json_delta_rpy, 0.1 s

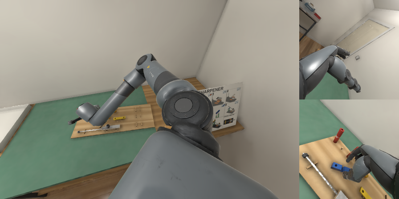R 587 -173 897, 0 1 -100, 85 -52 -1, 19, tips 17 22 123, 26 71 125, 6 44 74, -13 40 66. L 486 277 1347, 75 -67 -2, -66 -74 11, 96, tips 17 13 122, 29 -106 123, 6 -107 125, -18 -107 121. Base. Head -57 48. Camera 94 -66 1477, 37 -56 -74, -83 -55 0

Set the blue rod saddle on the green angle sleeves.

{"right": {"position": {"x": 1.0, "y": 0.8, "z": -8.5}, "index": {"index_x": 0.1, "index_y": -1.0, "index_z": 0.0}}}
